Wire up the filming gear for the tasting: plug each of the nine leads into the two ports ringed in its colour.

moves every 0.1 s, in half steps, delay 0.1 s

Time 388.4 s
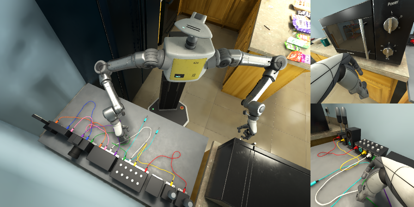C562 R466784334546587517515511402010t517532623i518570624m507547580r489544571e413720433 L670768330465593488468500595011t517468623i518430624m507453581r489457571e717691435

R601506498493430494500
R603512496493430494500
R608518495493430494500
R612524496493432492500
R607526497495438493500
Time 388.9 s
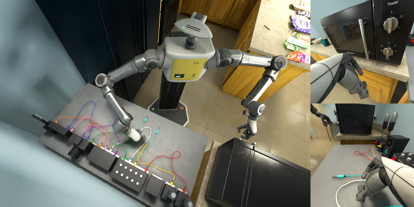C562 R491788333534587537568504427010t517532623i518570624m507547580r489544571e418727413 L670768330465593488468500595011t517468623i518430624m507453581r489457571e717691435

R595522499497448495500
R578518501497462495500
R557514502499474496500
R528506502498486498500
hold
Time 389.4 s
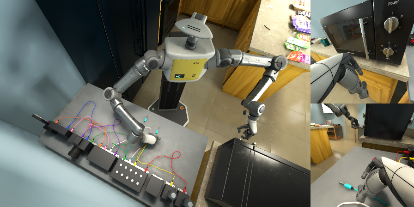C562 R512794333521586546591500458010t517532623i518570624m507547580r489544571e431739393 L670769330464593488468500595011t517468623i518430624m507453581r489457571e718691435

hold
hold
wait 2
R497500503
hold
hold
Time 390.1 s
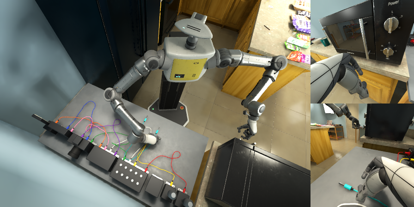C562 R512794333521587545591499458010t517532623i518570624m507547580r489544571e432740393 L670769330464593488468500595011t517468623i518430624m507453581r489457571e718691435

hold
R507518524500506500500
R515538544500510502500
R516540547500510502500
R514534538500510500500
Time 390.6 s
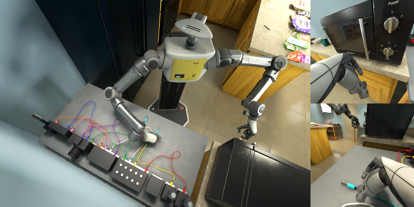C562 R514799339523587544589500454010t517532623i518570624m507547580r489544571e431743399 L670769330464593488468500595011t517468623i518430624m507453581r489457571e717691435

R508532526
R503530515500504500500
R501526506
R500520502
hold
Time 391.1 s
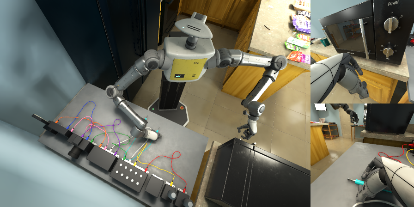C562 R516807344525587544587501450010t517532623i518570624m507547580r489544571e433746403 L670769330464593488468500595011t517468623i518430624m507453581r489457571e717691435

hold
R500500502t500502500i500498500
R500500502502500498500t501505500i501495500
hold
Rt501505500i501495500
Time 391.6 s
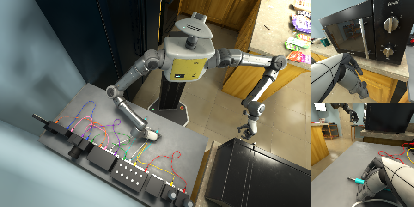C562 R516808343525586544587501450006t517535622i518567624m507547580r489544571e433746403 L670769330464593488468500595011t517468623i518430624m507453581r489457571e717691435

Rt501505500i500495500
Rt500502500i500498500
Rt501515494i502486492m500500499r500500499
Rt503529484i506473480m500500497r500500497
Rt505535480i508469476m500500496
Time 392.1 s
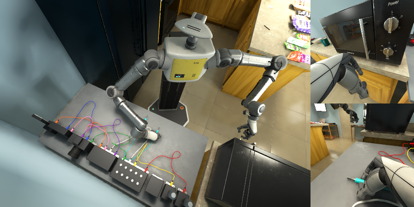C562 R516808344525586545587501450000t518540622i519563623m507547579r489544570e433746403 L670769330464593488468500595011t517468623i518430624m507453581r489457571e717691435

Rt503529485i506473482r500500497
Rt502524489i504478488m500500497r500500497
Rt501518492i503482491m500500497r500500497
R498496500t501518493i503483492m500500497r500500497
R498478500498498500500t502518492i502483491m500500497r500501497
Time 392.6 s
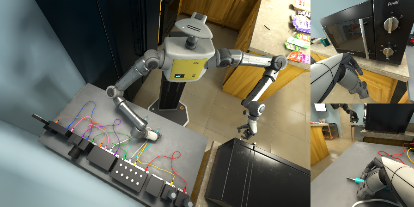C562 R516808343525586545587501450000t518539622i521562623m507547574r489544565e433746403 L670769330464593488468500595011t517468623i518430624m507453581r489457571e717691435

R498456500t502519492m500500497r500501497
R495436495498500500500t502519492m500500497r500501497
R490420488498502500500t502519492m500500497
R485402468496504499500t502521491i504481489m500501498r500501498
R482392443492508498500t503525488i505478486m500501498
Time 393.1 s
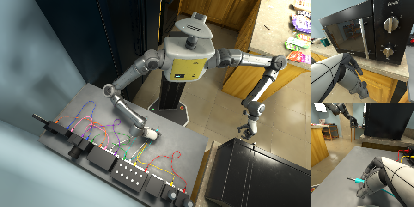C562 R514789339526587542586499449000t518540622i519562623m507547569r489545561e427738400 L670768330464593487468500595011t517468623i518430624m507453581r489457571e717691435

R481398418490510498500t503528485i506474483m500501499r500501499
R483408402491510496500t504532482i507471479m500501499
R484412398491510496500t505535479i508469476r500501500
R483408400488512497500t504535479
R482404406486514497500t503530483i506472481m500501498r500501499
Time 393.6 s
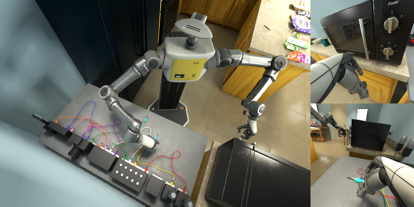C562 R509763313531590530581492441000t518540622i519562623m507548568r489547560e428728386 L670769330464593488468500595011t517468623i518430624m507453581r489457571e717691435

R481398412483514494500t502525487i505476485r500501498
R484388427481516494500t502522489i504480488
R488378442479518495500t503526487i505476485
R494370464477520495500t503530484i505473482m500500501r500500501
R498366481475520492500t504533481i506470478
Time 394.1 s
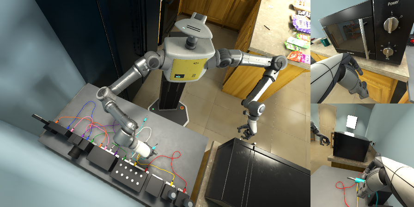C562 R506736294538592511571479433000t518540622i519562623m507549566r489547559e428720378 L670769330464593488468500595011t517468623i518430624m507453581r489457571e718691435

R504362493474520490500t505537477i508468474
R506362501474520490500t505538476i508466473r500499501
R503362507473522492500t505537476m500499501e490472500
R500364508472522490500t505537476
R496364509472520490500t505536476i509465472
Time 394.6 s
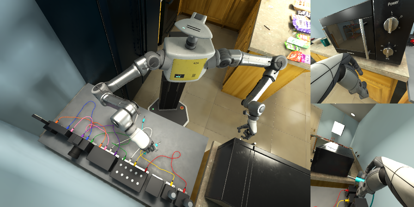C562 R506694291544587477553454429000t518541622i519563623m507549568r489546560e423708379 L670769330464593488468500595011t517468623i518430624m507453581r489457571e718691435

R492364510472520490500t505536476
R486364515472520490500t505536476
R483366523472520488500t505535477
R482370535474520488500t504535477
R483372547474518490500t504535477e500468492
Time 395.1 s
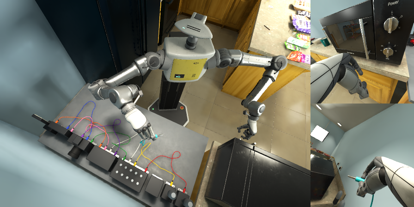C562 R503656295544573447534432435000t518542621i519564622m507548568r489546560e421698378 L670769330464593488468500595011t517468623i518430624m507453581r489457571e718691435

R488380563475516490500t504535477
R493386576479516491500t504535477
R495388585481514492500t504535477
R497390587481512492500t504535477
R499384578479512491500t504535477
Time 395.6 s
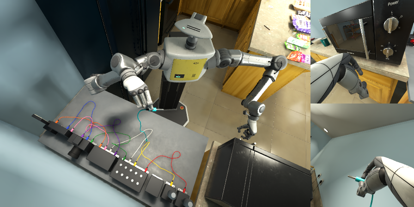C562 R501624314540557428519418446000t518543622i519564622m507548568r489546560e419684379 L670768330464593488468500595011t517468623i518430624m507453581r489457571e718691435

R501378562481512492500t504535477
R499372541483512492500t504535477e514410491
R499370524483512492500t504535477e525414481
R501382513485508493500t504535477
R505408505489506493500t504535477
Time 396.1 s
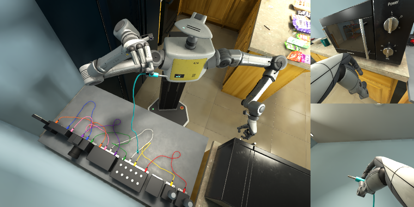C562 R501589323535542416508410458000t518543622i519564622m507548568r489546560e424660376 L670769330465593488468500595011t517468623i518430624m507453581r489457571e718691435

R525478506494506488500t504535477
R549550509500506482500t504535477
R570594507506506475500t504535477
R576606507510506474500t504535477
R556576504508504481500t504535477
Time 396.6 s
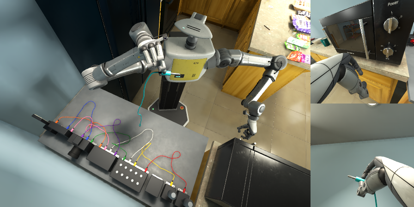C562 R516601325537536415489410457000t518543621i519564622m507548568r489546560e431661365 L670768330465593488468500595011t517468623i518430624m507453581r489457571e718691435

R531538501504502491500t504535477
R514522501503500495500t504535477e525514473
R512516503503500495500t503533478i508465475e542528450
R515514499501502496500t502529482i507468479m500501498r500501499e607560399
R513520495503502495500t501524486i506472484r500501498e657588375
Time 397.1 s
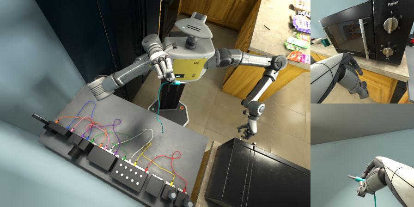C562 R522608325539535415482412456000t518542622i519564622m507549567r489547560e445669350 L669768330465593487468501595011t517468623i518430624m507453581r489457571e718691435

R517526489506502493500t500521489i505475487e658582400
R516522493505504495500t501525486i506472484e627554436
R512518503503504495500t502531482i506471480m500500501r500500501e601540461 Le500502500
R507518504503502495500t503535478i507468476e581536475
R508518500503504495500t504538475i508466473e569532483
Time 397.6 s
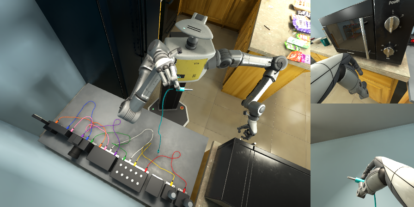C562 R526613322540536416476415453000t518540622i519562623m507549566r489547559e473682334 L670769330464593488468500595011t517468623i518430624m507453581r489457571e718691435

R519542480507506487500t503536477i507467475e560558489
R536578451512508476500t503536477e566602500
R528604428518512467500t503535477
R504610417520516464500t503535477
R467604417518518463500t502531481i506470479
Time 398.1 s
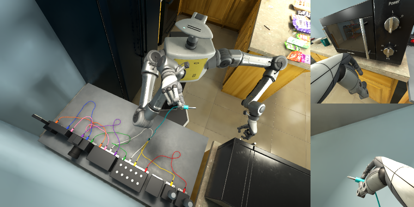C562 R532636308541537417452431446000t518541622i519563623m507549567r489547560e491711334 L670769330464593488468500595011t517468623i518430624m507453581r489457571e717691435

R433594422518522463500t501527485i505473483m500500498r500501498e486612546
R414592434518524463500t500522488i504478487e479594549
R410596451520524464500t500523488i504477487m500500499r500500499e483586549
R419608470524524464500t501527484i505474483m500500501r500500501e497580552
R435620490530524468500t502531482i506471480r500499501e509578553
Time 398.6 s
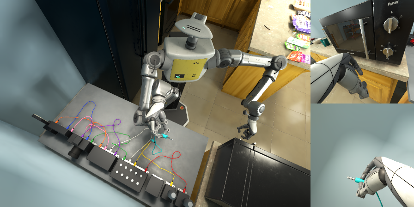C562 R511664291537539416422463449000t518540622i519562623m507549566r489547559e488738348 L670768330464593488468500595011t517468623i518430624m507453581r489457571e717691435

R454630502531526472500t503534478i507468476m500499502e520574556
R472636506534526475500t504538476i508466473e529568556
R484638507536528475500t504537476r500500501e535562555
R493640505536528477500t504537476e523554554
R495640505535530481500t503536476e519548553
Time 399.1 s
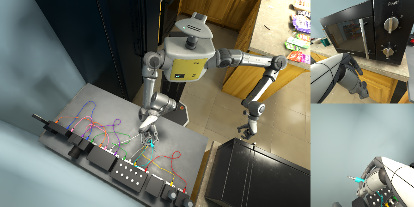C562 R504702292529555422406499465000t518542622i519563623m507548567r489547560e495757364 L670769330464593487468500595011t517468623i518430624m507453581r489457571e717691435

R488638506534532485500t503536476e525546555
R485636511532532487500t503536476e530544558
R484636519529532488500t503536476e534542561
R484636527528532492500t503536476e533540565
R484634533526532494500t503536476e526534565
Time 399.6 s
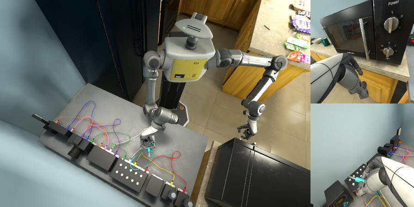C562 R500741296514573434402517497000t518542622i519564623m507548567r489547560e503769381 L670769330464593488468500595011t517468623i518430624m507453581r489457571e717691435

R487636530524532495500t503536476i508464473e523528562
R488636516523530499500t503536476e524520548
R488634491518530500500t503536476e521510525
R485628466513530499500t503536476e519498498
R480612452509528498500t503536476e515490477
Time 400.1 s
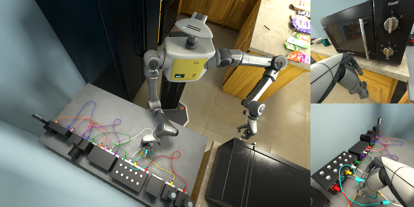C562 R497776298500584445405517527000t518542622i519564623m507548567r489547560e508774392 L670768330464593487468500595011t517468623i518430624m507453581r489457571e717691435

R478590450504524499500t503536476e510484465
R479564454500516498500t503536476
R480548461498508500500t505537475i508463471
R485530474t505537475
R492508488t505537475
